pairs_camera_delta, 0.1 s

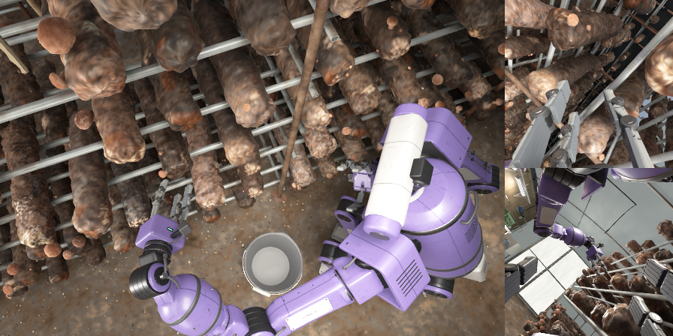R 315 74 1206, -66 29 -69, -12 -95 -28, 128. L -208 64 962, 5 -73 69, -75 -48 -45, 45. Camera 2047, 1 -33 -94

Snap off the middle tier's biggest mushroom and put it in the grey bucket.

R: position x=+0 y=+7 z=+19 | L: position x=+0 y=+7 z=+19 rotation rx=+0.0 ry=+0.0 rz=+0.1
